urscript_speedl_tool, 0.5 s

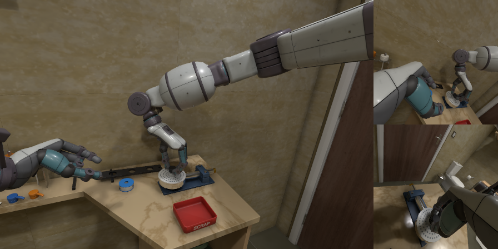R -29 387 620, 1 100 0, 88 -1 -47, 18, tips 21 39 153, 33 77 155, 9 78 154. L -221 282 431, 78 49 38, 41 4 -91, 29, tips 21 -24 153, 22 -92 154, 8 -54 93. Base. Camera 476, 2 33 94, 100 -6 0

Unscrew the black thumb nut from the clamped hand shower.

speedl(in_tool([0.000, 0.000, -0.002, 0.00, 0.00, 0.04]), a=5) # right
rq_move(216) # right
set_thumb([0.002, -0.034, 0.010]) # right
set_index([0.004, 0.019, 0.006]) # right
set_middle([0.001, 0.018, 0.006]) # right
speedl(in_tool([0.000, 0.000, 0.000, 0.00, 0.00, 0.00]), a=5) # left
rq_move(193) # left
set_thumb([0.000, 0.000, 0.000]) # left
set_index([0.000, 0.000, 0.000]) # left
set_middle([0.000, 0.000, 0.000]) # left
set_base([0.000, 0.000, 0.000])
